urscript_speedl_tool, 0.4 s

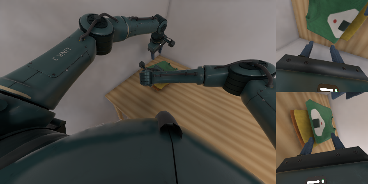R 129 398 439, 44 56 70, 49 -81 33, 59. L 124 341 579, 14 92 36, -72 35 -61, 57. Base. Head 14 53. Camera 1279, 0 79 61, 100 0 0

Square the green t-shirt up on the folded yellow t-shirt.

speedl(in_tool([-0.023, 0.002, -0.016, 0.42, -0.01, 0.14]), a=5) # right
rq_move(126) # right
speedl(in_tool([-0.011, 0.026, 0.011, -0.06, -0.02, 0.04]), a=5) # left
rq_move(130) # left
set_base([0.000, 0.000, 0.000])
set_head([0.00, 0.00])
